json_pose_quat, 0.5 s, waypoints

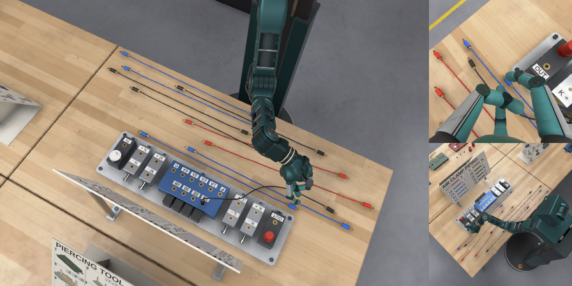R 502 343 92, 32 49 -81, 37 -85 -37, 29, tips 0 29 107, 17 10 152, -17 10 152. Base. Camera 975 245 1233, -40 -19 -90, -46 89 2
{"arm": {"position": [0.502, 0.343, 0.092], "rotation": [0.230, -0.940, -0.148, -0.204], "gripper": 0.029, "thumb": [0.000, 0.029, 0.107], "index": [0.017, 0.010, 0.152], "middle": [-0.017, 0.010, 0.152]}, "base": [0.000, 0.000, 0.000]}

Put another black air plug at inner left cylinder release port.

{"arm": {"position": [0.459, 0.430, 0.044], "rotation": [0.358, -0.931, 0.062, -0.026], "index": [0.018, 0.011, 0.153], "middle": [-0.018, 0.010, 0.152]}}
